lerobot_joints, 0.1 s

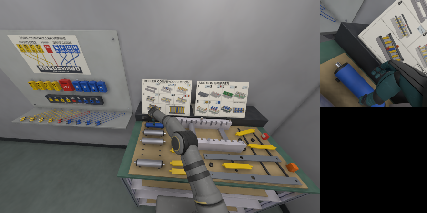R joints -17 63 19 49 -47 42 50, 661 248 79, 0 0 -100, 100 -2 0, 56, tips 12 5 105, 17 74 106, 3 73 105. Torso joints 577. Base. Camera 27 165 714, 80 5 -60, 6 -100 0
{"j1.pos": -17.0, "j2.pos": 62.7, "j3.pos": 19.2, "j4.pos": 48.9, "j5.pos": -47.1, "j6.pos": 42.3, "j7.pos": 49.9, "grip.pos": 70, "thumb_x.pos": 12.5, "thumb_y.pos": 4.7, "thumb_z.pos": 104.9, "index_x.pos": 17.3, "index_y.pos": 73.9, "index_z.pos": 105.8, "middle_x.pos": 3.5, "middle_y.pos": 73.4, "middle_z.pos": 105.5, "t1.pos": 577.4, "forward.pos": 0.0, "left.pos": 0.0, "turn_left.pos": 0.0}

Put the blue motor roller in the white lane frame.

{"j1.pos": -17.1, "j2.pos": 63.0, "j3.pos": 18.5, "j4.pos": 50.0, "j5.pos": -47.8, "j6.pos": 40.6, "j7.pos": 50.7, "grip.pos": 70, "thumb_x.pos": 12.5, "thumb_y.pos": 4.5, "thumb_z.pos": 104.9, "index_x.pos": 17.2, "index_y.pos": 74.1, "index_z.pos": 105.8, "middle_x.pos": 3.5, "middle_y.pos": 73.6, "middle_z.pos": 105.5, "t1.pos": 577.4, "forward.pos": 0.0, "left.pos": 0.0, "turn_left.pos": 0.0}
